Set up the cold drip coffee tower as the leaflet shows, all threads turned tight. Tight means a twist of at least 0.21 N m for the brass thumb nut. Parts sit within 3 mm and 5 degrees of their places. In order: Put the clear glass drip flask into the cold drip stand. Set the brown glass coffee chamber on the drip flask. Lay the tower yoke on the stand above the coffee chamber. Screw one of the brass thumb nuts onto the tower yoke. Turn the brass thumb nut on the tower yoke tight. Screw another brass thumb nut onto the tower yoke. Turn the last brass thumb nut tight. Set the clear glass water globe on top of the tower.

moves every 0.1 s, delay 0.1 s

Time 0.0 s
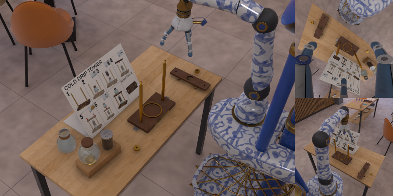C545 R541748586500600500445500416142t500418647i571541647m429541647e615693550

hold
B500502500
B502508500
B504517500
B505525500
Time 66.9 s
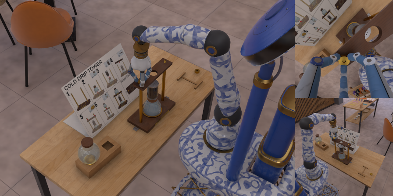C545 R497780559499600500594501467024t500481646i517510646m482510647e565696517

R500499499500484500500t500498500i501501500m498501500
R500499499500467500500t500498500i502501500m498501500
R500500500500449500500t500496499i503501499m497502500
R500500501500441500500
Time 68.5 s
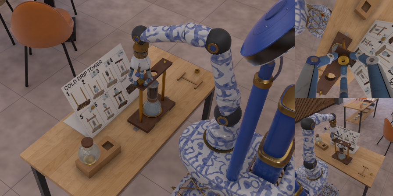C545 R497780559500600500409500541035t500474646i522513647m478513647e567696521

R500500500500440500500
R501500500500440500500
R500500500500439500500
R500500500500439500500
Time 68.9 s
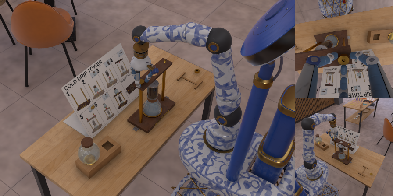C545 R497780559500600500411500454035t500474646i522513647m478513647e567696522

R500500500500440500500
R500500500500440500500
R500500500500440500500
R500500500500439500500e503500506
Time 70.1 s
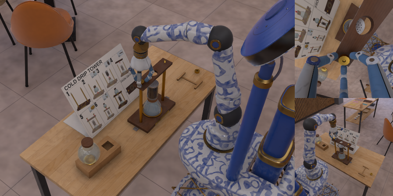C545 R497780559500600500579500438035t500474646i522513647m478513647e569696525

R500500500500502500500t500504500i495497500m505498500
R500500500500504500500t500504500
R500500500500506500500t500504500i495497500m504497500
R500500500500507500500t500504501i499500500m500499500
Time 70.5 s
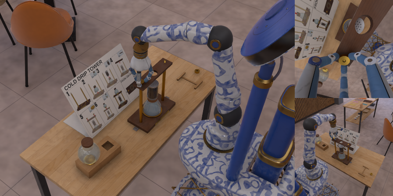C545 R497780559500600500575500434027t500478646i519511647m481511647e569696525

R500500500500510500500t500504500
R500500500500516500500t500501500i497499499m502498499
R500500500500532500500t500504497i490495496m509495496
R500500500500549500500t500509495i484491492m515492493
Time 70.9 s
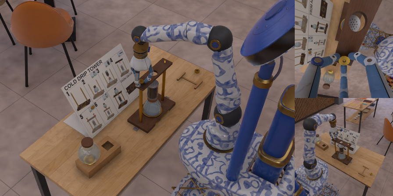C545 R497780559500600500554500416025t500480647i519510647m482510647e569696524

R500499500500558500500t500513494i481490490m517490491
R500499500500560500500m516491492
R500499500500560500500
R500499500500560500500
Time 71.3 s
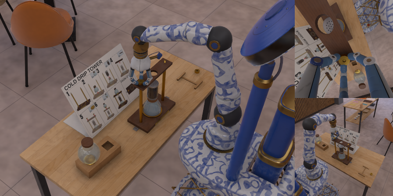C545 R497781559500600500470499405022t500481646i518509647m484509646e568696523

R500499500500560500500
R500499499500560500500m515493492
R500499499500560500500
R500499499500560500500
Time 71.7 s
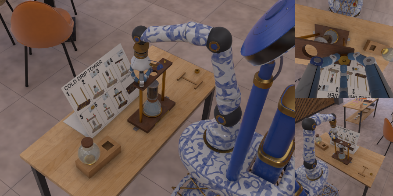C545 R497781559499600500407499463022t500480646i518509647m484509646e568696522

R500499499500560500500
R499499499500560500500
R499499500500560500500
R499499500500560500500
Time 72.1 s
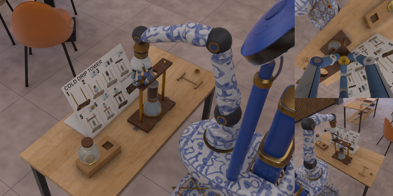C545 R498781559500600500413500549022t500480646i518509647m483508646e567696521

R499499500500559500500
R499499500500559500500
R499499500500560500500
R499499500500560500500
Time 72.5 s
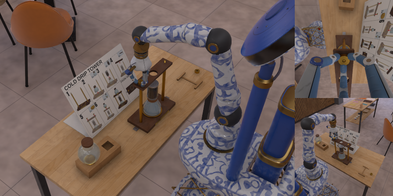C545 R498781559500600500482500598022t500480646i517509647m483509646e567696520

R499499500500560500500t500513494i483490491
R499499500500560500500
R499499501500560500500
R499499501500560500500
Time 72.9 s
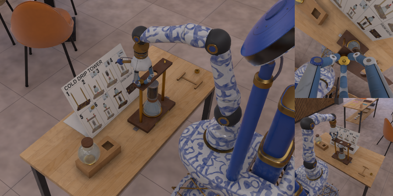C545 R497781559500600499565501576022t500481646i517509647m483509646e566696519

R499499501501560500500
R499499501501560500500
R500499501500560500500
R500499501500556500500
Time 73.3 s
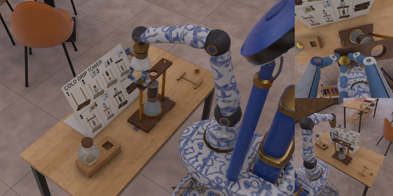C545 R497781559499600500600501497022t500481646i518509647m483509646e566696518

R500499501500535500500
R500498500500513500500
hold
hold
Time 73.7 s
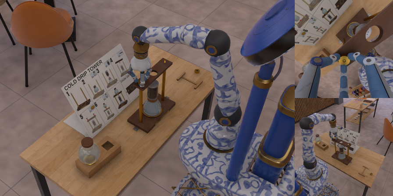C545 R497781559499600500594500466022t500481646i518509647m483509646e565696518

hold
R500499501
R500499501500499500500t500506497i491494496m508496497
R500499501500497500500t500499500i500499500m501500500
R500499500500494500500i501500500m499500500
R500499500500490500500t500498500i502501500m499501500
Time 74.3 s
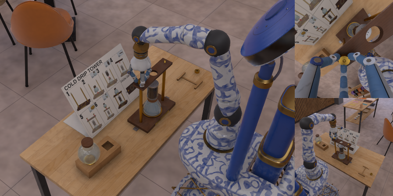C545 R497781559500600500595500469025t500480646i518510647m482510647e565696518

R500499500500476500500t500498500m499501500
R500500500500457500500t500497500i502501499m499502499
R500500500500445500500t500497500i503501499m497503499
R500500500500441500500
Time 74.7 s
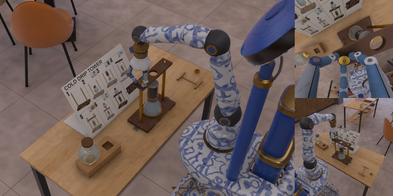C545 R497781559500600500599500515029t500477646i520511647m480511647e566696518

R500500500500440500500t500498500i502501500m498501500
R501500501500440500500i501501500
R500500500500440500500i500501500
R500500500500440500500
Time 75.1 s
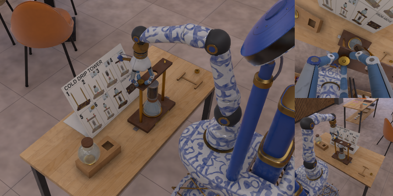C545 R497781559500600500551500586034t500475646i523512647m478513646e566696519

R500500500499440500500
R500499500499440500500
R500499500500440500500
R500500500500440500500
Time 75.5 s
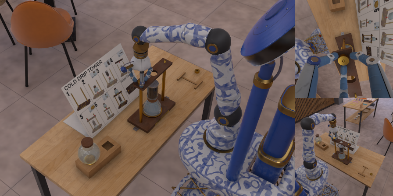C545 R497780559500600500465500594034t500475646i522513647m478512646e567696520

R500500500500440500500
R500500501500440500500
R501500500500440500500
R500500500500440500500
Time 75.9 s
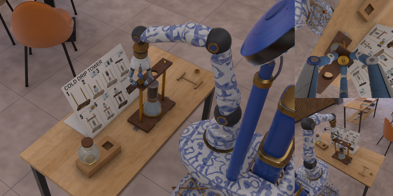C545 R497780559500600500405499531034t500475646i522513647m478512646e567696521

R500500500500440500500
R500500500500440500500
R500500500500440500500
R500500500500440500500
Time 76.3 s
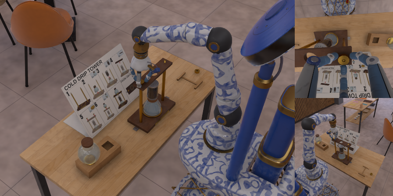C545 R497781559499600500416499446034t500475646i522513647m478512646e568696522

R500500500500453500500
R500499500500477500500
hold
hold
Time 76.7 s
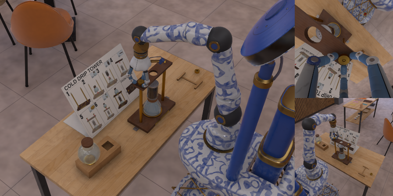C545 R497780559499600500456499410034t500475646i522513647m478512646e568696523

R500500500500500500500
hold
hold
R500500500500502500500t500504500i496498500m504498500
R500500500500504500500
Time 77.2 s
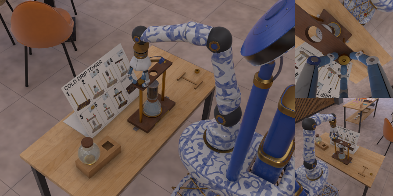C545 R497780559499600500456499410034t500475646i522513647m478512646e568696523

R500500500500506500500t500504500i496497500
R501500500500507500500i496497500m504498500
R500500500500510500500t500499500i499500500m504498500
R500500500500515500500
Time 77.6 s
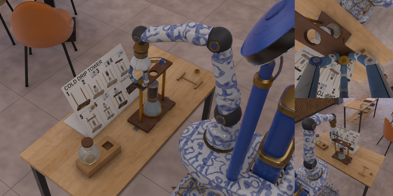C545 R497781559499600500445499416026t500478647i519510647m483510647e568696522

R500500500500530500500t500505498i492496497m505497498
R500500500500545500500t500516493i479489489m517490490
R500500500500552500500t500525487i469483479m527483480
R500499500500553500500t500528484i467481474m531480474
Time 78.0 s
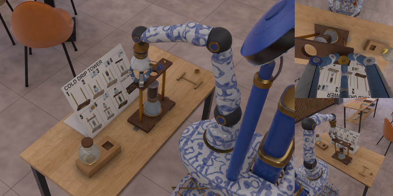C545 R497781559499600500408499460022t500480646i516510646m486511646e568696522

R500499500500553500500i468481475m530480475
R500499500500553500500i469481476m529480476
R500498500500553500500
R500498500500553500500
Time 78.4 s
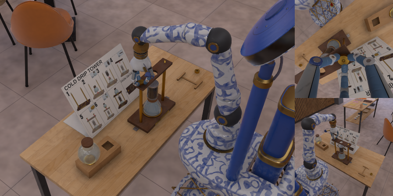C545 R497781559500600500407500537021t500480646i516510646m486511645e567696521

R500499500500553500500
R500498499500553500500
R500498499500553500500
R500498499500553501500
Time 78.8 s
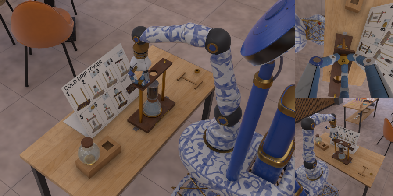C545 R497781559500600500461500592021t500480646i515510646m486511645e566696520

R500498499500554501500
R499498499500552500500m529479476
R499498499500545500500
R499498499500536500500
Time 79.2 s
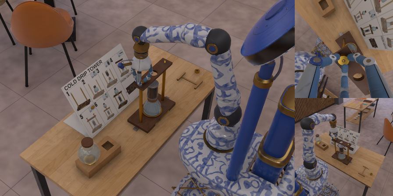C545 R498781559500600500533500594021t500480646i516510646m486511645e566696519

R499498499500528500500
R498498500500521500500m528477476
R498498500500512500500
hold
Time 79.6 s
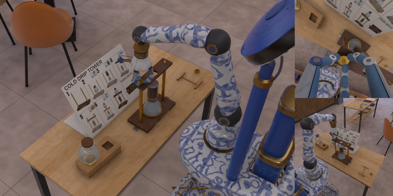C545 R498781559500600499560501580021t500481646i516509646m487512645e566696519

Rm526476477
hold
R498498500501502501500
R498498500501512501500
R498498500500524500500i468483476m526475476
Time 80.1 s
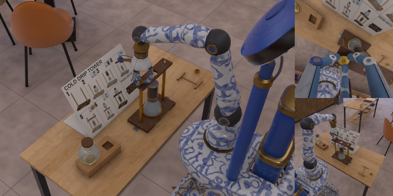C545 R498781559499600500564500577021t500480646i516509646m487512645e566696519

R498498500500530500500
R498498500500529500500
R498498500500519500500i467485476m525472476
hold
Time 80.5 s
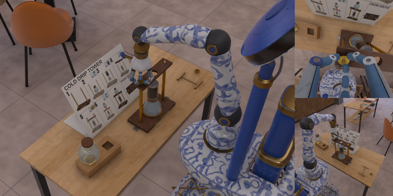C545 R498781559500600500588500547021t500480646i518507646m489514645e566696519

Ri465488476m522470476
hold
R498498501500503500500
R498498501500512500500i465489477m522469476
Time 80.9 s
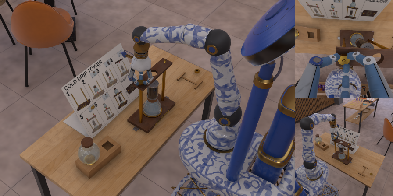C545 R498781559500600500590500544021t500480646i518507646m489514645e566696519

R498498501500521500500
R498498501500517500500i465490477m521468476
hold
Ri465491477m520467476
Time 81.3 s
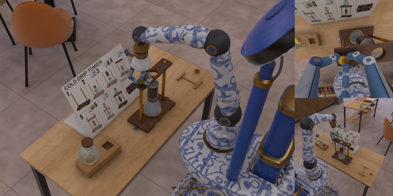C545 R498781559500600499597500526021t500480646i518507646m489514645e565696518

hold
Rt500521489i473489484m518473483
Rt500507497i490498496m507492496
R498497501t500499500i500501500m499500500
Rt500499500i500501500m499500500
Rt500498500i501501500m498499500
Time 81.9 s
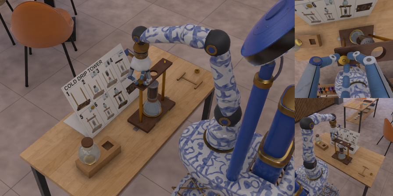C545 R497781559500600499597500525025t500479646i519508647m488517646e565696518

Rt500498500i502501500m499499499
Rt500494500i506504500m494500499
Rt500488501i510507500m486503500
Rt500485501i512509500m479504500
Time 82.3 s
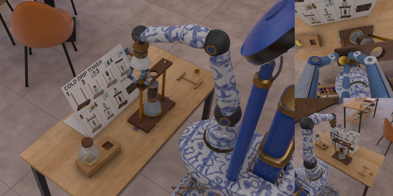C545 R497780559500600499597500525032t500475646i522510647m484518646e565696518

Rt500489500i509508500m483502500
Rm492500500
hold
R501494500500497500500t500501500i499500500m502499501
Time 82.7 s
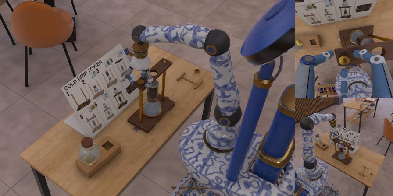C545 R497780559500600499597500525060t500462646i532518647m466520646e565696518

R502485501500491500500
R505480507500483501500
R511481516500476501500m501499500
R518485526500471500500
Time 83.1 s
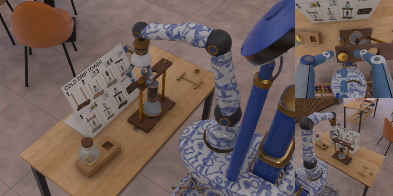C545 R499774561499600500591501542057t500463646i531518647m468519647e568695518

R525489535500470500500
R529494541500470500500
R531498543501469500500
R531500543501469500500
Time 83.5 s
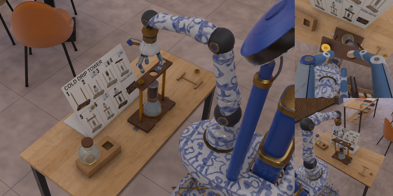C545 R510770576499600499564501577056t500463646i531518647m468518647e570695522

R531501543500469500500
R532503544500469499500
R533505543501469500500
R533509540501470500500
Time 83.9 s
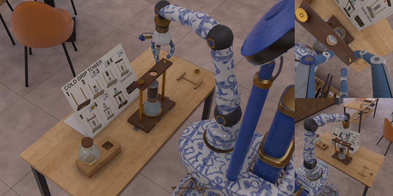C545 R524771595500600499523501597056t500463646i531518647m468518647e569697529

R533514538501470500500
R531522536501469500500
R529530532501469500500
R527535529501469500500
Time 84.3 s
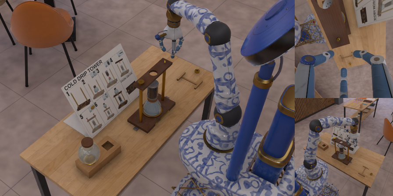C545 R538779611499600499478501598056t500463646i531518647m468518647e569700538

R526538528501469500500
R525538528501470500500e506512528
R525538528501470500500
R524539528501469500500
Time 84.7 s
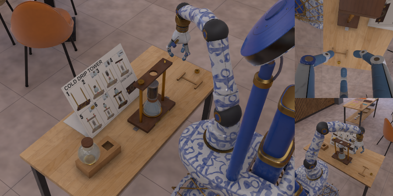C545 R549795623499600499438500578056t500463646i531518647m468518647e571706551

R523539528501469500500
R524538528501469500500
R524538529501469500500
R524538529501469500500
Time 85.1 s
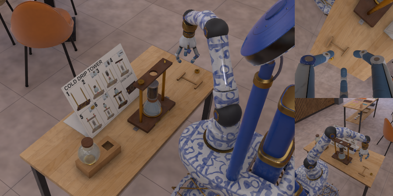C545 R560812635499600499409500542056t500463646i531518647m468518647e575715565

R523538529501470500500
R523537529501470500500
R522536528501469500500
R520533525501469500500
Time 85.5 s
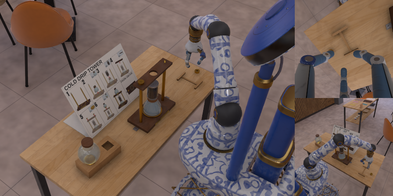C545 R570828648500600499400500499056t500463646i531518647m468518647e581729578

R517528522501469500500
R513522518501469500500
R509516513501469500500
R505510508501476500500
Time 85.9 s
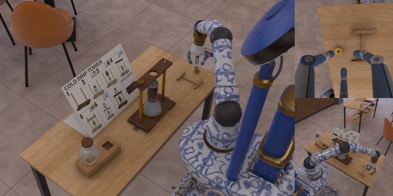C545 R577839656500600499411499454056t500463646i531518647m468518647e587741584

R502504504501489500500
R500501501
hold
R500499500500500500500
